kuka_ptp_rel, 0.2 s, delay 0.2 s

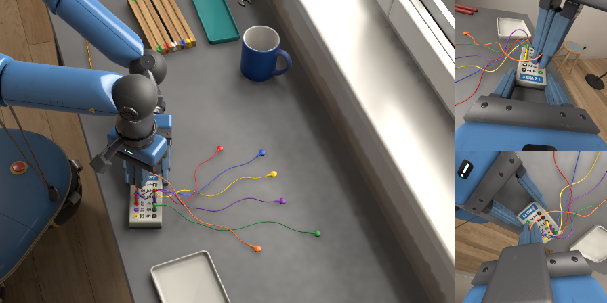R joints -14 35 61 0 -96 -74, 619 -77 59, 0 0 -100, 100 -4 0, 4. L joints -11 19 55 73 -48 89, 618 -50 21, 44 -81 -39, -88 -47 0, 60. Torso joints 695. Camera 1061 -761 1205, -22 57 -79, 90 44 6

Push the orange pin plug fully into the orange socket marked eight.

R: PTP_REL {A1 0.01, A2 0.08, A3 -0.97, A4 0.01, A5 0.88, A6 0.00}
R: GRIP(0.1)
L: PTP_REL {A1 -0.01, A2 0.06, A3 -0.11, A4 0.02, A5 0.02, A6 -0.04}
L: GRIP(49.6)
